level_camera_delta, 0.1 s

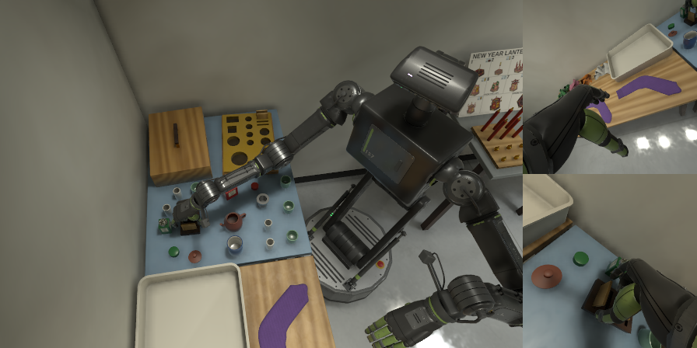R -283 1180 538, -1 100 0, -99 -1 -14, 48, tips 15 4 124, 15 90 125, 6 43 74, -10 40 66, -22 39 60. L 318 893 140, 1 100 0, 94 -1 35, 96, tips 15 12 123, 21 -106 124, 4 -106 125, -13 -107 122, -28 -104 102. Base. Camera 1236, 0 84 54, 100 0 0

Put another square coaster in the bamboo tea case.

R500500500500500500489t500510500i500490500m500500500r500500500l500500500 L500500500 B500500500
